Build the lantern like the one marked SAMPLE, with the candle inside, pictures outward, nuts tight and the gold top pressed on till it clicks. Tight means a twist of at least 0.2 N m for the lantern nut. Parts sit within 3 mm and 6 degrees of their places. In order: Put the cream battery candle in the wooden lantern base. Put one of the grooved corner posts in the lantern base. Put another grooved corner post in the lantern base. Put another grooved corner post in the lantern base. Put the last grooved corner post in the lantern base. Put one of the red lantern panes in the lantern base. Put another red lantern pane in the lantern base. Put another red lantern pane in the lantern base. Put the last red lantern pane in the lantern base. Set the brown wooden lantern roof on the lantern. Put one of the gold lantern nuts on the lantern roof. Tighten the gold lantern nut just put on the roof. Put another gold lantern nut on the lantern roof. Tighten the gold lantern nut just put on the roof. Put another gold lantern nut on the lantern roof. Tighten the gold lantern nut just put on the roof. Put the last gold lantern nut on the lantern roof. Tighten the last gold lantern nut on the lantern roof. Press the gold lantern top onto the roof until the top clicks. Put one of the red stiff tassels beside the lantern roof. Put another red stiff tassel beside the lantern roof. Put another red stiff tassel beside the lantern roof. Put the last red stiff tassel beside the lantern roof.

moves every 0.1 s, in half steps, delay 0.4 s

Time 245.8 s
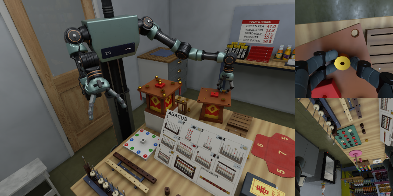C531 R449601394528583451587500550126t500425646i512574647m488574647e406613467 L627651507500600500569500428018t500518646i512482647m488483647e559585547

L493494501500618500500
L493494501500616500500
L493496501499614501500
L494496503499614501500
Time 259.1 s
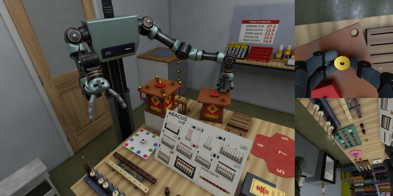C531 R449601394528583451587500550126t500425646i512574647m488574647e406613467 L627652506500600500568500427019t500518645i512482646m488482646e559585547

L494494500501592499500m500530484
L493494501500612500500t500465477i500528486
L493494501499618501500
L494494503499618499500
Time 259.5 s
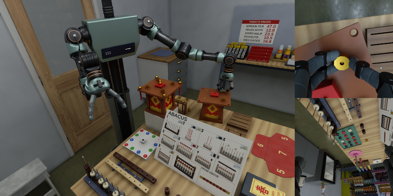C531 R450601394528583451587500550126t500425646i512574647m488574647e406613467 L627652506500600500563500423012t500514644i512485645m488485646e559585547

L493494504499618499500
L493494504499618499500
L494494506500618500500
L494494506500618500500
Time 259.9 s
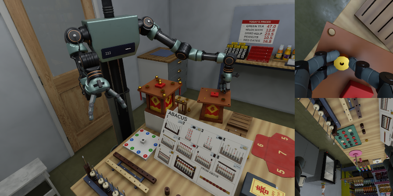C531 R449601394528583451587500550126t500425646i512574647m488574647e406613467 L627652506499600500489500401012t500514644i512485645m488485646e558586547

L496494504500618500500
L497496506500618500500
L497496506500620500500
L497498506500616500500
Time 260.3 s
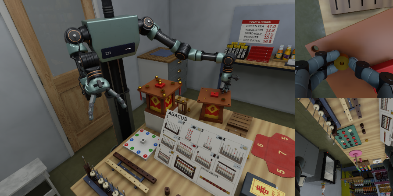C531 R449601394528583451587500550126t500425646i512574647m488574647e406613468 L626652506500600500418500443012t500514644i512485645m488485646e558586549

L499498504500610500500
L499498504500598500500
L499498504500580500500
L500498503500572500500
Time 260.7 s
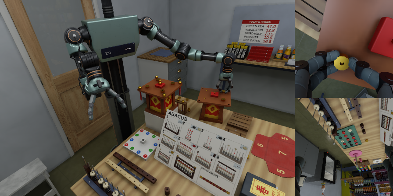C531 R449601394528583451587500550126t500425646i512574647m488574647e406613468 L626652507500600500403500524012t500514644i512485645m488485646e558587549

L500498503500572500500
L500498503500572500500
L499498501501572501500
L499498501501572501500
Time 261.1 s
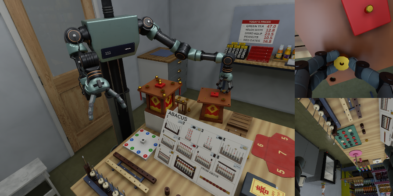C531 R449601394528583451587500550126t500425646i512574647m488574647e406613468 L626652507501600500438500579012t500514644i512485645m488485646e558587550

L499498501500574500500
L499498501500570500500
L499498501500572500500
L499498501500574500500
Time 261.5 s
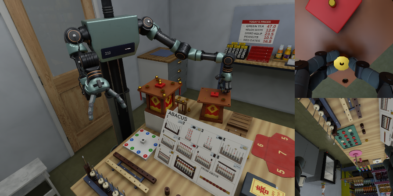C531 R449601394528583451587500550126t500425646i512574647m488574647e406613468 L626652508500600500486500599012t500514644i512485645m488485646e558586549

L497498500501568499500
L497498500501552499500
L496496501500498500500
hold
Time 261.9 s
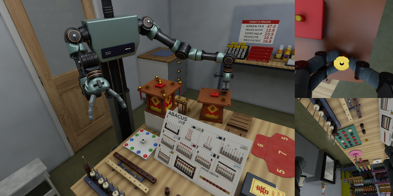C531 R449601394528583451587500550126t500425646i512574647m488574647e406613468 L627652508500600499543501590012t500514644i512485645m488485645e559586549

hold
hold
hold
L496498501501514499500
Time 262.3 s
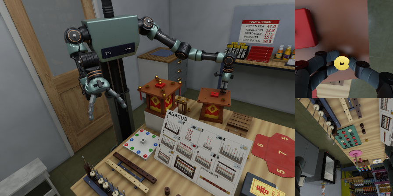C531 R449601394528583451587500550126t500425646i512574647m488574647e406613468 L627652508500600500553500585012t500514644i512485645m488485645e559586549

L497498500501528499500
L497498500500530500500
L496498501500524500500
L496498501500520500500
L496498501501520499500
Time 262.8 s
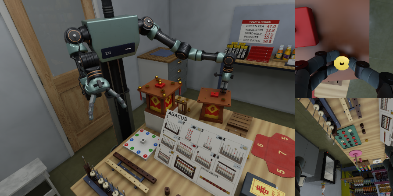C531 R449601394528583451587500550126t500425646i512574647m488574647e406613467 L627652508500600500556500583012t500514644i512485645m488485645e558586549

L496498501501516499500
L496498501500510500500
L496498501500508500500
L496498501500508500500
